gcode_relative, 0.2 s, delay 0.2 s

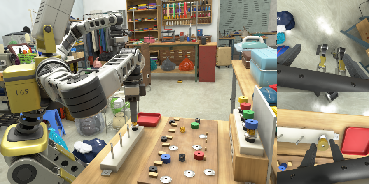R 290 -305 74, 0 0 -100, 40 92 0, 35. L 404 199 212, 0 0 -100, 0 -100 0, 110. Base. Camera 32 -1014 377, 35 89 -27, 92 -38 -6

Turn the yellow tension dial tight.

T1 G91 G1 X0.2 Y-0.1 Z-0.4 A-0.1 B0.0 C24.0 S34.7
